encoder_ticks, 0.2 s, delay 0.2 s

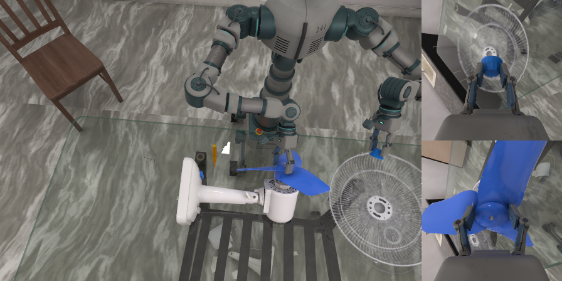R joints 90 28 -95 115 -137 85 -26, 545 -50 198, 67 0 -74, -66 -46 -60, 67. L joints 60 54 -40 128 -126 103 -8, 498 271 279, 57 6 -82, -71 -46 -53, 33. Torso joints 340. Base. Camera 939 -269 1204, -44 -5 -90, -5 100 -2
3073,2364,970,3352,484,3011,1749,67,2735,2663,1588,3508,619,3223,1952,33,340,0,0,2048

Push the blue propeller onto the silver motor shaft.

3066,2362,967,3336,476,2998,1744,58,2735,2664,1588,3508,619,3223,1952,23,340,0,0,2048
